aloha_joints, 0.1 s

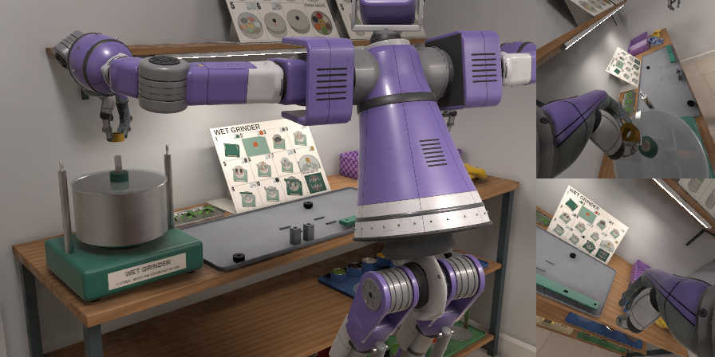R joints 98 106 -82 121 86 -50 9, 378 -424 293, 0 0 -100, 99 15 0, 16, tips 15 31 124, 23 62 126, 7 62 125, -10 40 66. L joints 111 100 -80 77 121 -85 -64, 335 558 352, -1 0 -100, -73 69 1, 30, tips 15 -22 124, 24 -68 125, 6 -68 125, -10 -43 56. Torso joints 481. Base. Camera -1098 742 610, 90 -36 -26, -37 -93 0
[1.929, 1.740, -1.394, 1.347, 2.106, -1.491, -1.118, 0.32, 0.015, -0.022, 0.124, 0.024, -0.068, 0.125, 0.006, -0.068, 0.125, -0.010, -0.043, 0.056, 1.714, 1.844, -1.423, 2.108, 1.495, -0.868, 0.160, 0.17, 0.015, 0.031, 0.124, 0.023, 0.062, 0.126, 0.007, 0.062, 0.125, -0.010, 0.040, 0.066, 0.481, 0.000, 0.000, 0.000]

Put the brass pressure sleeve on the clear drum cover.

[1.900, 1.753, -1.445, 1.360, 2.135, -1.426, -1.159, 0.16, 0.016, -0.037, 0.120, 0.023, -0.060, 0.123, 0.006, -0.061, 0.122, -0.010, -0.042, 0.056, 1.714, 1.844, -1.424, 2.109, 1.496, -0.867, 0.160, 0.17, 0.015, 0.031, 0.124, 0.023, 0.062, 0.126, 0.007, 0.062, 0.125, -0.010, 0.040, 0.066, 0.481, 0.000, 0.000, 0.000]
